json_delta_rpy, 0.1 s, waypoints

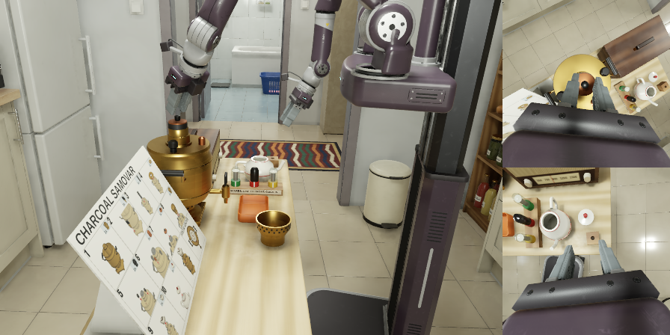R 343 -258 185, 47 17 -87, 35 -94 0, 46. L 565 210 331, 45 -24 -86, -46 -89 1, 28. Base. Camera 122 1208 608, 21 -90 -38, -97 -24 2

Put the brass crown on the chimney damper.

{"right": {"position": {"x": -0.8, "y": 0.5, "z": 0.5}, "rotation": {"roll": 0.0, "pitch": 0.3, "yaw": 0.3}}, "left": {"position": {"x": -9.4, "y": 6.2, "z": 20.0}, "rotation": {"roll": 0.0, "pitch": 0.5, "yaw": 0.0}}, "base": {"forward": -0.2, "left": -0.2, "turn_left": 0.0}}
